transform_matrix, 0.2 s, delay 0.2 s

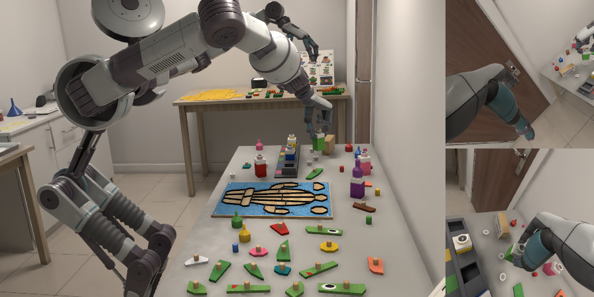R 781 180 118, 0 0 -100, 81 59 0, 16, tips 22 32 153, 23 81 155, 9 55 79. L 698 637 355, 0 0 -100, -96 30 0, 119, tips 22 14 152, 30 -130 154, 6 -130 154. Base. Camera 766 -1417 557, -21 93 -29, 98 20 -8
right matrix: -0.586 0.810 -0.001 0.781 0.810 0.586 0.000 0.180 0.001 -0.001 -1.000 0.118; gripper: 0.016; thumb: 0.022 0.032 0.153; index: 0.023 0.081 0.155; middle: 0.009 0.055 0.079
left matrix: -0.295 -0.955 0.004 0.698 -0.955 0.295 -0.001 0.637 0.000 -0.004 -1.000 0.355; gripper: 0.119; thumb: 0.022 0.014 0.152; index: 0.030 -0.130 0.154; middle: 0.006 -0.130 0.154
base: 0.000 0.000 0.000

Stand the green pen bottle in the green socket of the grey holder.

right matrix: -0.134 0.991 -0.009 0.701 0.991 0.134 0.002 0.195 0.003 -0.009 -1.000 0.121; gripper: 0.001; thumb: 0.023 0.043 0.151; index: 0.024 0.071 0.152
left matrix: -0.295 -0.955 0.004 0.698 -0.955 0.295 0.001 0.636 -0.002 -0.003 -1.000 0.355
